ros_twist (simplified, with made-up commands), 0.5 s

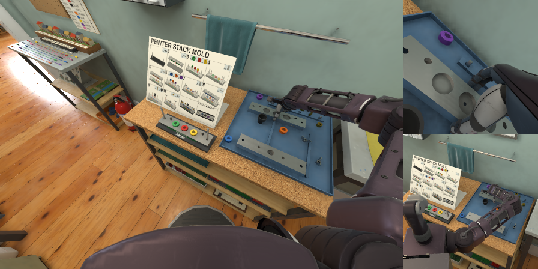R 573 -387 26, 0 -1 -100, 86 -51 0, 63, tips 13 2 105, 20 77 105, 5 77 105, -8 34 55, -18 33 50. Base. Camera 123 -5 511, 57 -2 -82, -3 -100 0

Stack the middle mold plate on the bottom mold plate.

twist: {linear: {x: 0.000, y: 0.000, z: 0.000}, angular: {x: 0.00, y: 0.00, z: 0.00}}
gripper: {position: 0.051}
thumb: {thumb_x: 0.000, thumb_y: 0.010, thumb_z: 0.000}
index: {index_x: 0.000, index_y: -0.013, index_z: 0.001}
middle: {middle_x: 0.000, middle_y: -0.018, middle_z: 0.000}
ring: {ring_x: 0.000, ring_y: 0.000, ring_z: 0.000}
little: {little_x: 0.000, little_y: 0.000, little_z: 0.000}
cmd_vel: {linear: {x: 0.000, y: 0.000}, angular: {z: 0.000}}
